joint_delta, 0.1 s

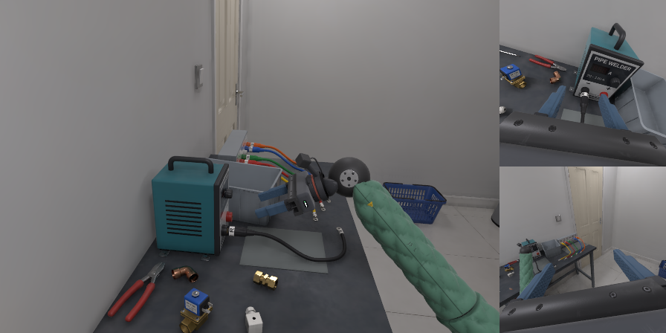R joints 73 43 -63 143 33 -49 -131, 577 59 464, 56 82 -14, 83 -55 13, 110. L joints 23 9 58 112 -42 -70 -156, 441 919 164, -6 90 -44, 99 10 8, 62. Torso joints 750. Camera -242 806 540, 91 20 -37, 22 -97 3

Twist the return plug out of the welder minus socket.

R501500500500501500500500 L501538467462494393481500
